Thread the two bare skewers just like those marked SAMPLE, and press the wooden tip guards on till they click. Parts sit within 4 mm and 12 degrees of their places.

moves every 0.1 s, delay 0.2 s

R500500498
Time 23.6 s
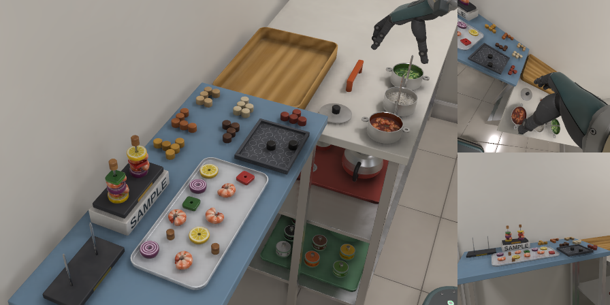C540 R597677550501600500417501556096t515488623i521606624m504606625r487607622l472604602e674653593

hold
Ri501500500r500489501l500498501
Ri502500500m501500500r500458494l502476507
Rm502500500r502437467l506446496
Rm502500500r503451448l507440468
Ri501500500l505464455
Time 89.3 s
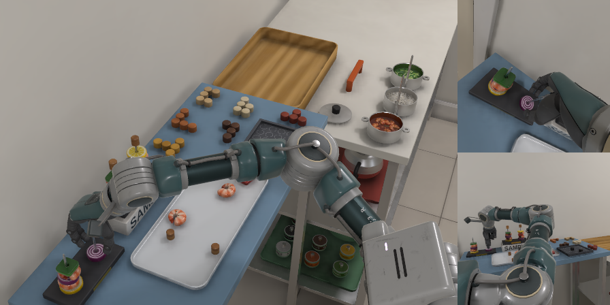C540 R433723447500600500409500541041t516518625i524574625m506574625r490542558l478541552e536680461

R522464514500485500500r500498504l501498503
R531484523500482500500r500499503l501499503
R535499525500481500500l500500502
R536508525500480500500r500500502l500500502
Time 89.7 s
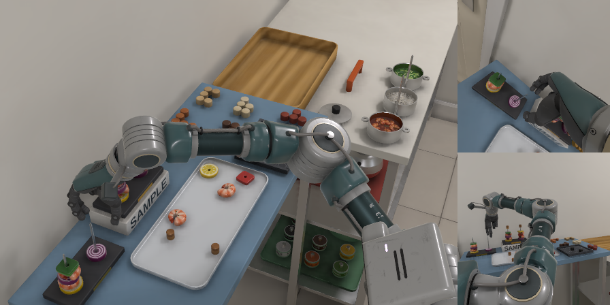C540 R438706450500600500404500526050t515514625i524579625m506579625r490540563l479539556e540675461

R536508524500480500500e533517523
R535508524501481499500l500500502
R534508523501481499500r500501501
R533508523500481499500
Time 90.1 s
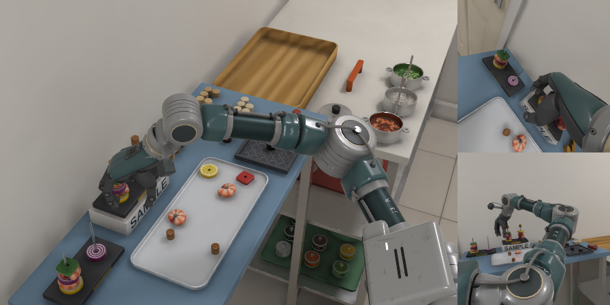C540 R453708461499600500400499499050t515514625i524579625m506579625r490539565l479538558e555682472

R533508523500480500500
R533507523500480500500
R534508524500481500500e520514508
R534508524500481499500e517511506
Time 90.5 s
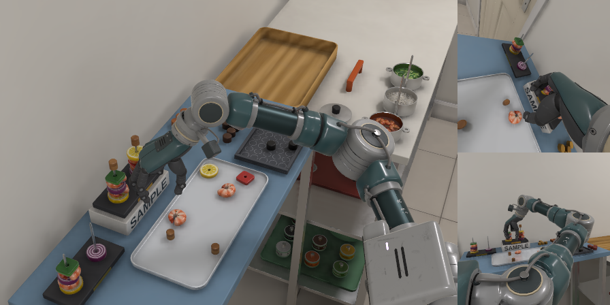C540 R467712471499600500404499472050t515514625i524579625m506579625r490540566l479539560e566689478

R536508525500481499500e516511505
R537508526500481499500e517510503
R539509528501481500500
R539511528501482500500
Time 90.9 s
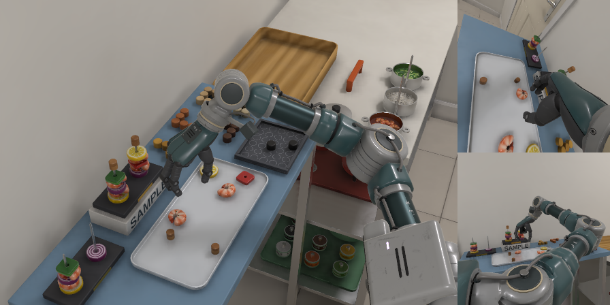C540 R481715481500600500415500448050t515514625i524579625m506579625r490540566l479539560e574694480

R537514526500485499500
R526517517500491499500
R513517508
R504511501
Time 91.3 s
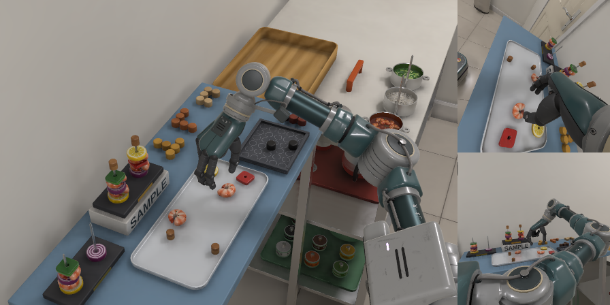C540 R496720493500600500429499430050t515514625i524579625m506579625r490540566l479539560e580698481

hold
hold
hold
hold
R500507500
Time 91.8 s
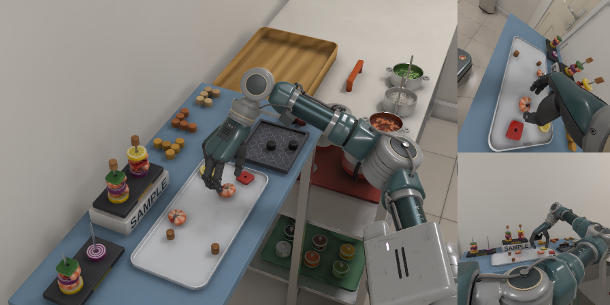C540 R498724494500600500430500429050t515514625i524579625m506579625r490540566l479539560e583701482

R499514501
R500517501
R500514500e501503501
R500511499e503501500
R500509498
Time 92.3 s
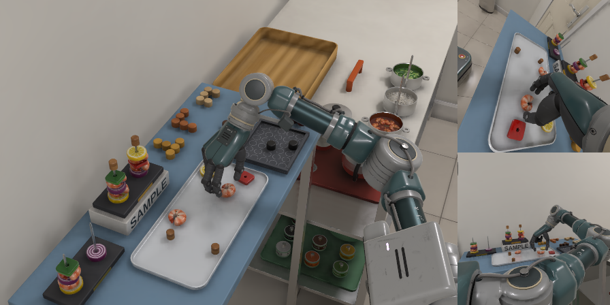C540 R498729495500600500430500429050t515514625i524579625m506579625r490540566l479539560e583702482

hold
hold
hold
Rt500506500i500495500m500495500
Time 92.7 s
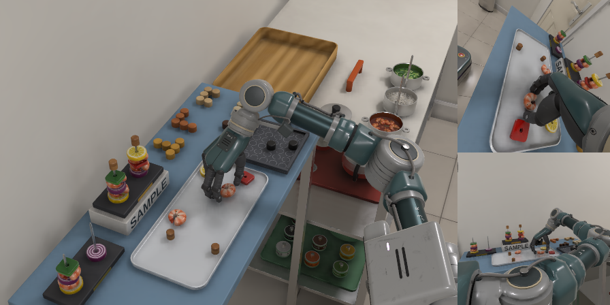C540 R498732495500600500430500429050t515514625i524579625m506579625r490540566l479539560e584703482

Rt500510500m500490500
R500501499t500507500i500495500m500495500
Ri500495500m500495500
Rt501500500i500495500m499500500
Rt500504499i500499500m500498499
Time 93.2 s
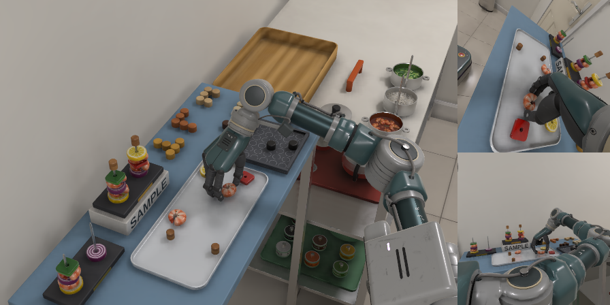C540 R498732495500600500430500429040t515518625i524573625m506573625r490540566l479539560e584703482

Rt501509499i499500500m500497499r500500497l501501498
hold
Rt500509498i500498499m500496499r500500497l501500497
Rm500495499r500500497l500500497
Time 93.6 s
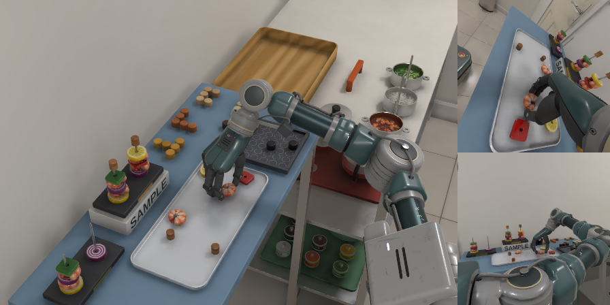C540 R498732495500600500430500429037t515519625i524572625m506572625r490540564l479539558e584703482

Rt500507499i500497500
Rr500500497l500500498
Rm500495499l500501498
R501494498
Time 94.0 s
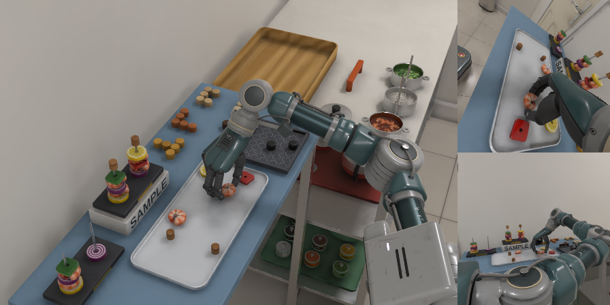C540 R498732495500600500430500429036t515520624i524571625m506571625r491540561l479539555e584703482

R501483498t500508499r499501498l500501498
R493472493500504500500
R482468485500511500500
R472472478500517500500t499507499r500502499
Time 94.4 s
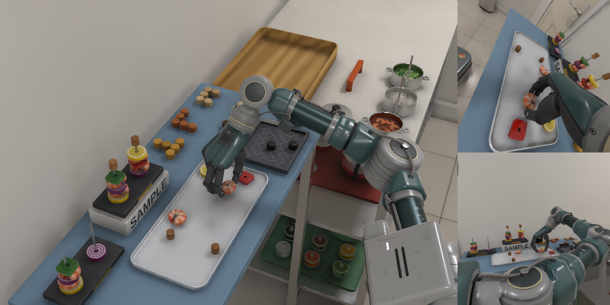C540 R497726494500600500429500430035t515521624i524571626m506571625r490541558l479541553e583701482

R467479475500519500500
R467485474500519500500e489488497
R468487475500519501500
R470487476501520501500
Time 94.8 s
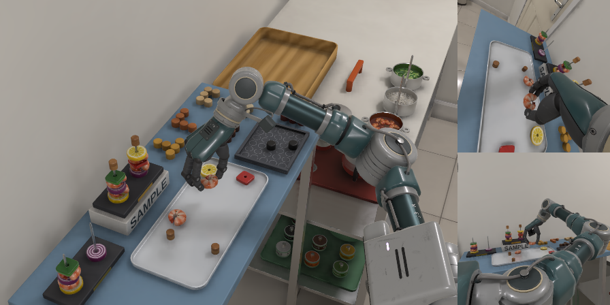C540 R484718485501600500414500450035t514521624i524571626m506571625r490543557l478541552e578696481

R470488477501520501500
R470488477500520500500
R471488477500519501500
R471488477500519501500
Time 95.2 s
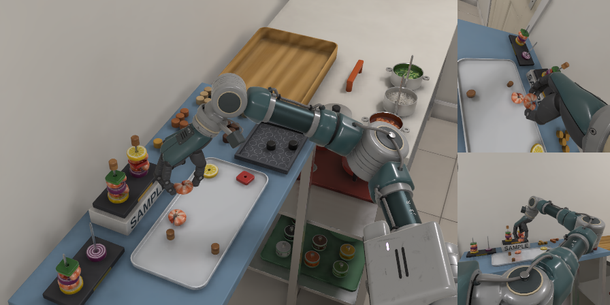C540 R473713478500600500404500472035t514521624i524571626m506571625r490543557l478541552e574692480

R471488477500520501500e478481490
R470488477500520500500e475479487
R470487476500519500500e472480485
R469487475500519500500e469482482
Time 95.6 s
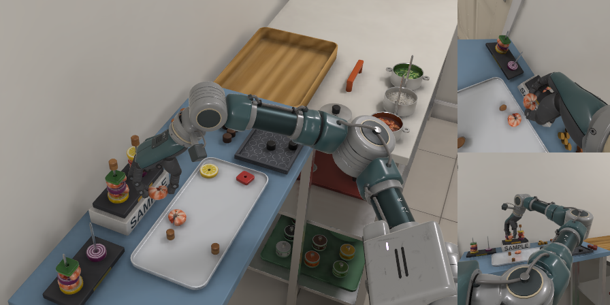C540 R460708468500600500400500503035t514521624i524571626m506571625r490543557l478541552e563683475

R467487474500520501500e466481478
R465486473500519501500e462480473
R464485472500518500500
R468487475500514500500
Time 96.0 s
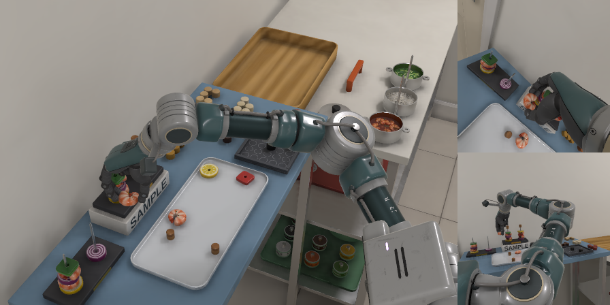C540 R446703458500600500404500529035t514521624i524571626m506571625r490543557l478541552e549675466

R475491481
R486494489
R495497494
hold
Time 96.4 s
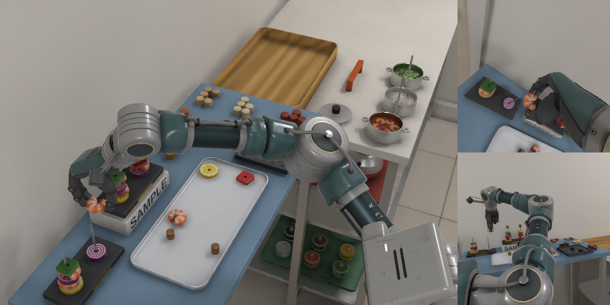C540 R436699451500600500409501541035t514521624i524571626m506571625r490543557l478541552e539672458

R500499498
hold
hold
hold
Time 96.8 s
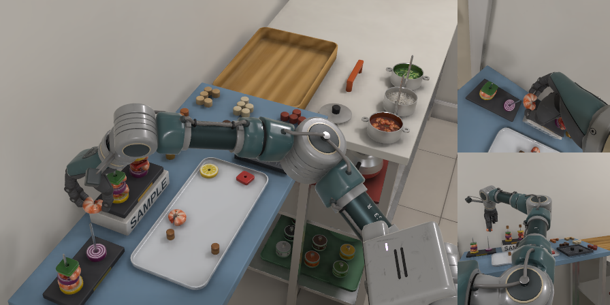C540 R435699450500600500409500541035t514521624i524571626m506571625r490543557l478541552e537672456

R496506493
R491512487
R491516487
R496515492
R500514497
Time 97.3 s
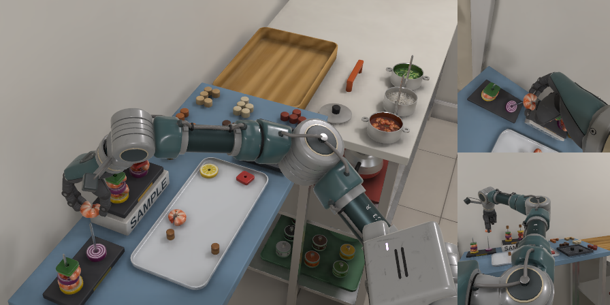C540 R433701448500600500409500541035t514521624i524571626m506571625r490543557l478541552e535672456

R501514499e501504503
R500519499
R500525498
R500532499
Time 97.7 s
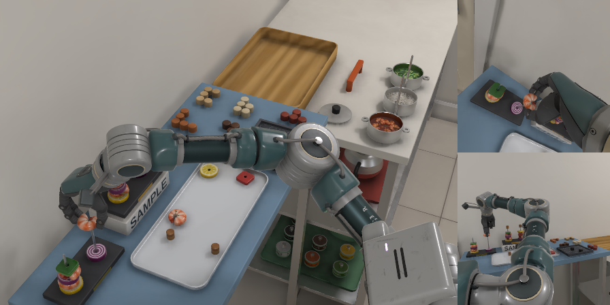C540 R432708446500600500409500541035t514521624i524571626m506571625r490543557l478541552e535675456

R500534499
R500531499
R500524498e500508504
R501514499
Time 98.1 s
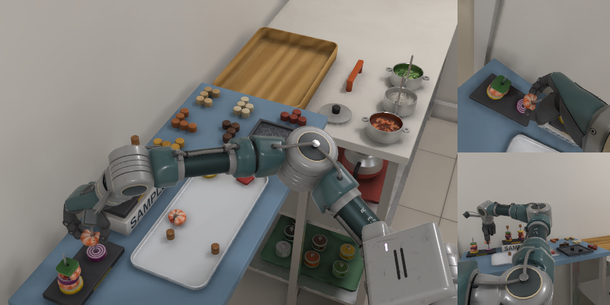C540 R432721446500600500409500541035t514521624i524571626m506571625r490543557l478541552e535681460

hold
hold
hold
Rt501503500i500499500m500497500
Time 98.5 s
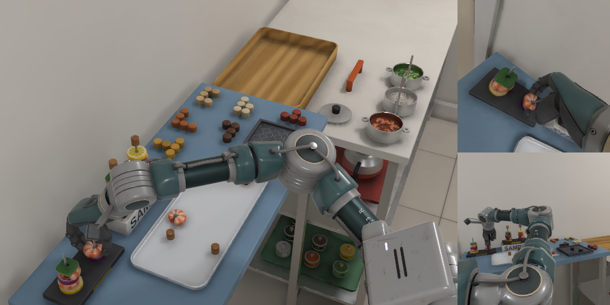C540 R432726446500600500409500541035t514521624i524571626m506571625r490543557l478541552e535681460

R500500499t500501500i500499500m500499500
Rt500499500i500501500m500501500
R500498498t500499500i500502500m500502500
R501488498t500498500i500503500m500503500
R501475498t500498500i500503500
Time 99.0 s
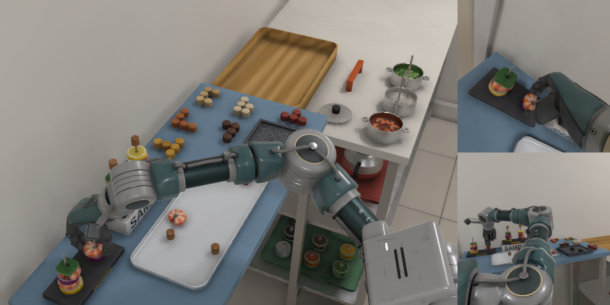C540 R432726446500600500409500541039t514519625i524572626m506573626r490543557l478541552e535681460

R501460499500501500500i500503500m500502500r500500501l500500501
R503453500t501500500r500500503l500500503
R514457509500502500500r500498506l500499503e511482498
R527468519500503500500
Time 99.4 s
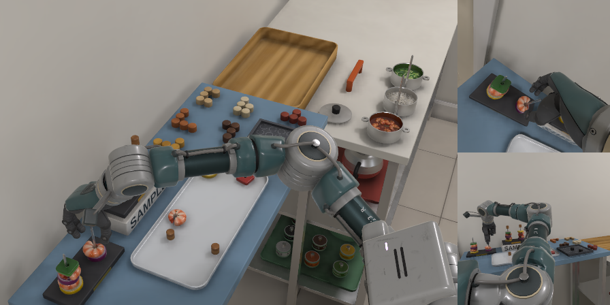C540 R432713447500600500409500542043t515517625i524576626m506575626r490542559l478541553e535677458

R538483529500504500500i500499500r500500503l500500502
R542495531500504500500r500500502l500500502
R543503532500504500500r500500502e541505525
R543506532500504500500l500500502e542506523
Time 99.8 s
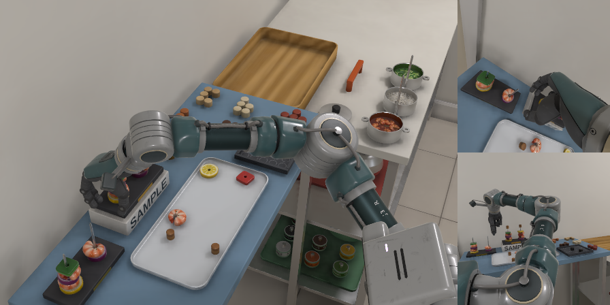C540 R444704455500600500411500545043t515518625i524576626m506576626r490541563l478540556e543673462

R544508532500504500500r500499501e543508521
R543509532501504500500r500499501l501500501
R543510532500505499500l501500501
R543511532500505499500
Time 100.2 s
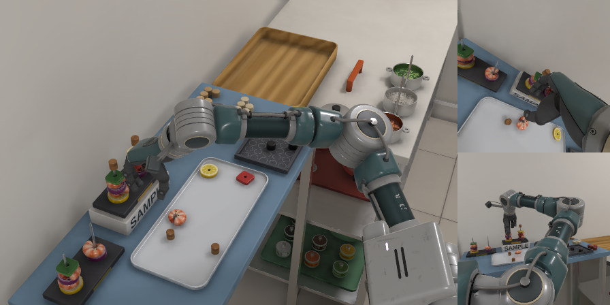C540 R463707471499600500414499551043t515518625i524575626m506576626r490540566l478540558e566676473

R543511532500504499500l500499501
R543511531500504500500e542515509
R543511531500504500500e541515506
R543511532500504500500e540517504
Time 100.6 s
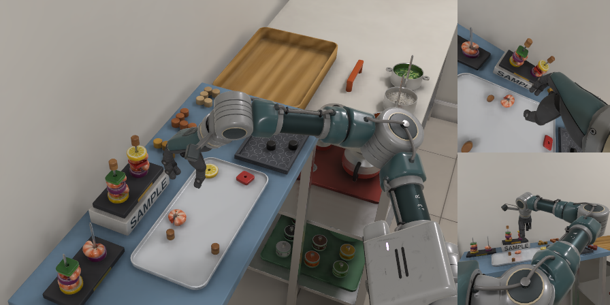C540 R481712484500600500417500556043t515518625i524575626m506576626r490540566l478539560e583683478

R543511532500504499500e538518502
R542511532500504499500
R540512530501503500500
R535515526501502500500
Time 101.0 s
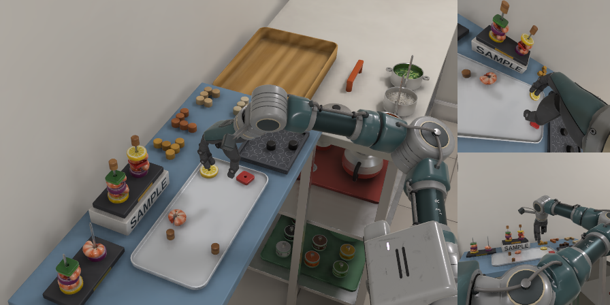C540 R498716497500600500421500561043t515518625i524575626m506576626r490540566l478539560e599690479

R524517516
R511516507
R503510501
hold
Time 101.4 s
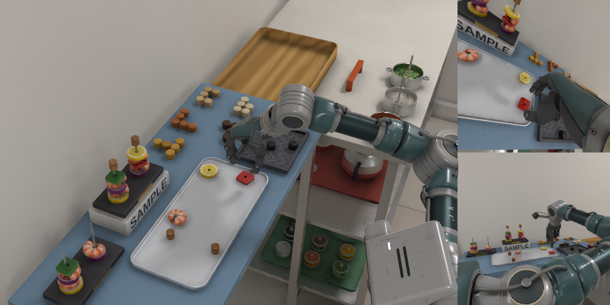C540 R509723505500600500422500562043t515518625i524575626m506576626r490540566l478539560e608696478

hold
hold
R500499499
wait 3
R500507499
R499515499
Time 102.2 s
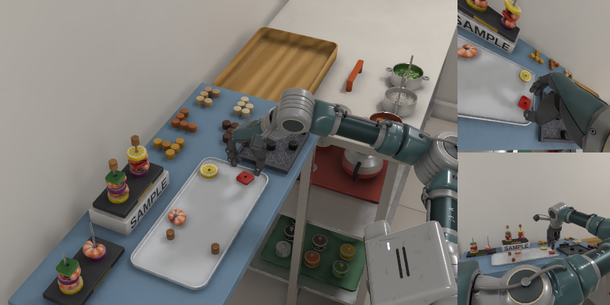C540 R509724505500600500422500562043t515518625i524575626m506576626r490540566l478539560e608697478

R499518499
R500514499
R501511499
R500509499
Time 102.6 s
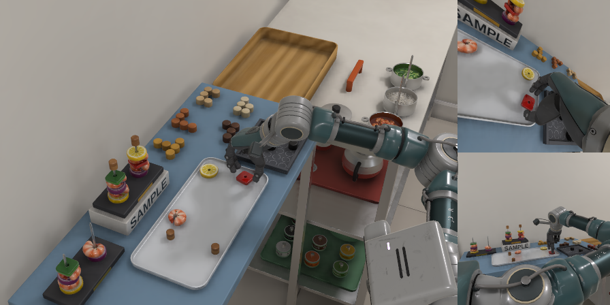C540 R508730506500600500422500562043t515518625i524575626m506576626r490540566l478539560e608698478

R500505499
Rt500501500
hold
hold
Rt500506500i500494500m500494500
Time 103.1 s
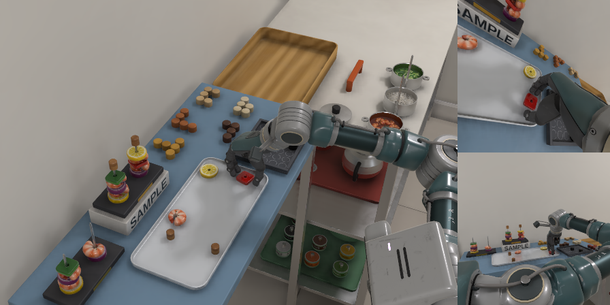C540 R508732506500600500422500562043t515517624i524575626m506576626r490540566l478539560e609699478

hold
R500502499i500494500m500494500
Rt500506500i500496500m500495500
Rt500506500
Rt501507500
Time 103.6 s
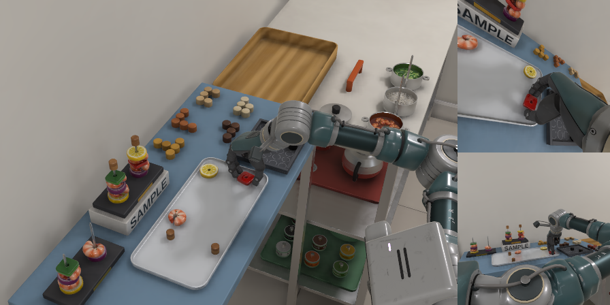C540 R508732505500600500422500562034t515520625i524568626m506569626r490540566l478539560e609699478

Rt501505499i500497499m500497499
Rt501509498i499495499m500495498r500500498l501501498
Rr500500497
Rt501510498i499495499r500500497l501500497
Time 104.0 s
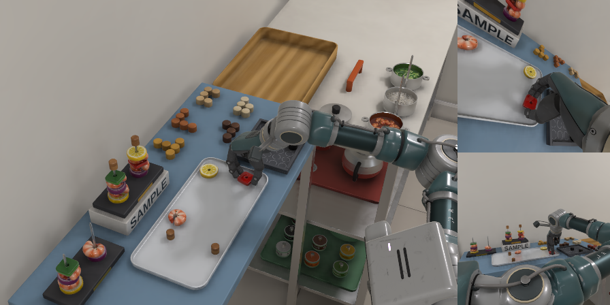C540 R508732506500600500422500562030t515521625i524566626m507567626r490540566l478539560e609699478

Ri500496499r500500497l500500498
R501495499r500500497l500500498
R500483499r500500497l500500498
R492472493e492486500
R479468482500498500500r500501498l500501498e481482502
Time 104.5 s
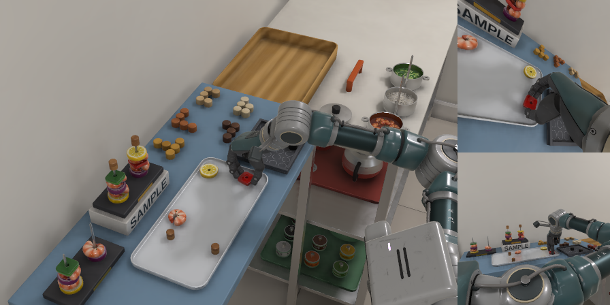C540 R509731506500600500422500562028t515522624i524565625m507566625r490540561l479540556e608698478

R467471472500497500500e470480503
R459479467500496500500e465480502
R456483465500495500500r500501499l500501499
R456485464500495500500
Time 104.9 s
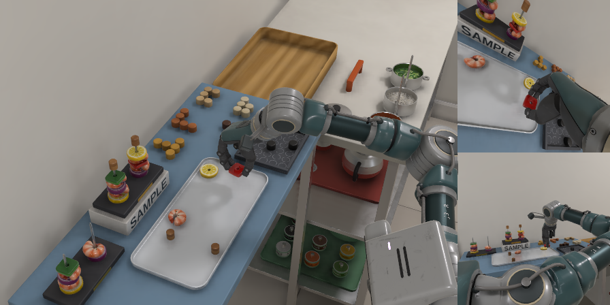C540 R499720498500600500420500560028t515522624i524565625m507566625r490541559l478541553e598690479

R456485464500495500500
R456485465501495501500r499501499
R455485465500495501500e458483491
R456485465500495501500e457482488
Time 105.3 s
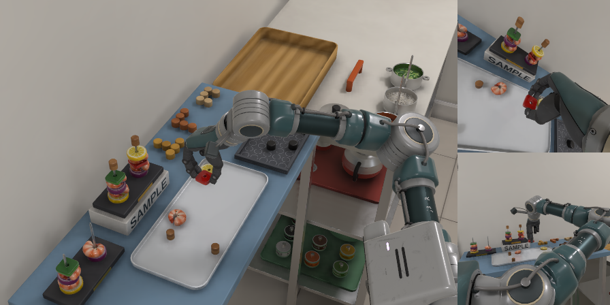C540 R483715486501600500417501555028t515522624i524565625m507566625r490541558l478541553e585685479

R456485464500495500500e456484485
R456485464500495500500e455487483
R455485464500495500500e455489480
R456485465501495501500e456490478
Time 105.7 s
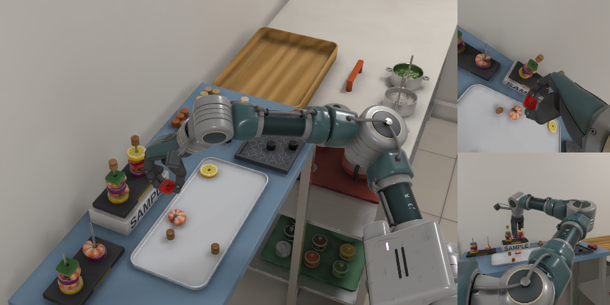C540 R465709473500600500413500549028t515522624i524565625m507566625r490542557l478542553e567677474

R457486465501496501500e457492475
R459486467500497501500e458493473
R465488472500498500500
R474491479
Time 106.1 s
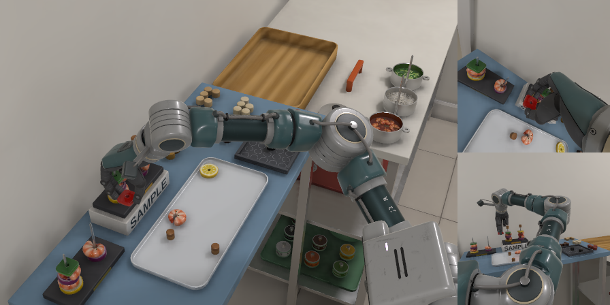C540 R446703459500600500410500543028t515522624i524565625m507566625r490542557l478542553e549673465

R485495487
R495497494500500501500
hold
R501499499
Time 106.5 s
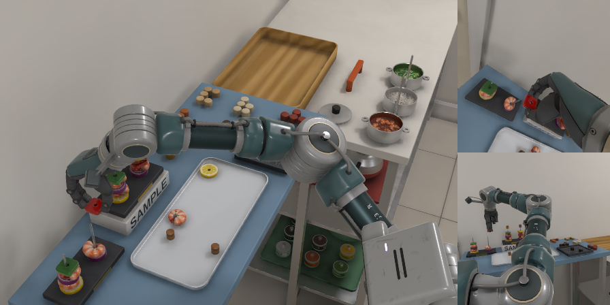C540 R434700450501600500409501541028t515522624i524565625m507566625r490542557l478542553e537671456

hold
hold
R496506494
R493511490
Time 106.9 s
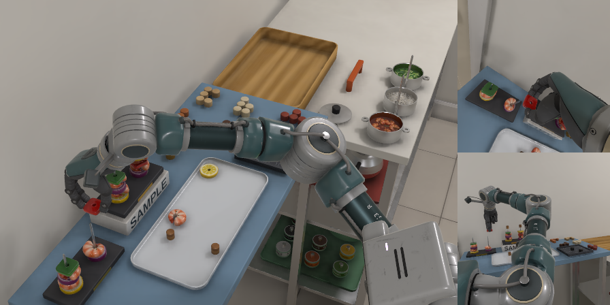C540 R435699450500600500409500541028t515522624i524565625m507566625r490542557l478542553e537671456

R493515490
R497513494
R500513497
R501512498
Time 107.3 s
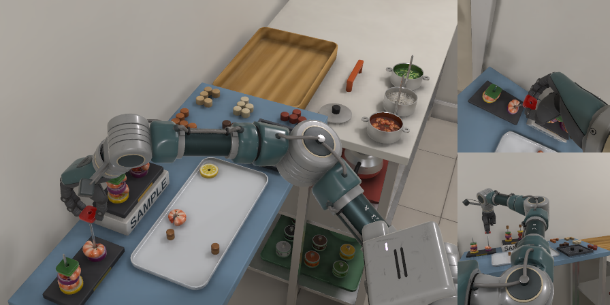C540 R432704447500600500409500541028t515522624i524565625m507566625r490542557l478542553e535673456

R500515498
R500519499e501506504
R500526499e501508505
R501529499
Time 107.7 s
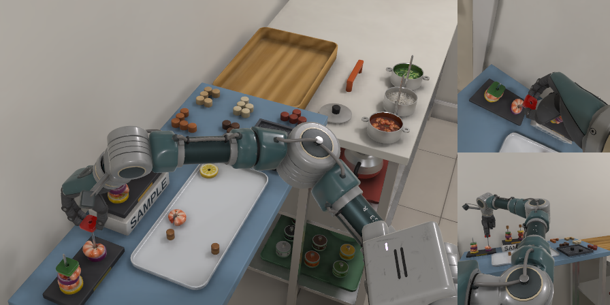C540 R432710447500600500409500541028t515522624i524565625m507566625r490542557l478542553e535675457

R501527499
R500520499
R500511498
hold
